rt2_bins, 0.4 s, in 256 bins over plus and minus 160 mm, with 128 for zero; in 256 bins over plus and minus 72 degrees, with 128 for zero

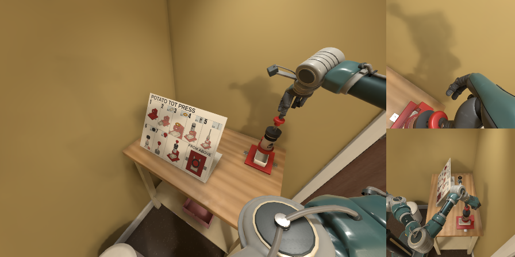R 204 -634 268, 0 2 -100, 28 -96 -2, 44, tips 15 17 124, 24 76 125, 6 76 125, -10 40 66, -21 39 59. Base. Camera 110 -58 563, 57 -52 -64, -68 -73 0

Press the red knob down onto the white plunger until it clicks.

0 122 153 182 109 123 129 89 128 121 128 128 134 128 128 134 128 128 128 128 128 128 128 128 128 128
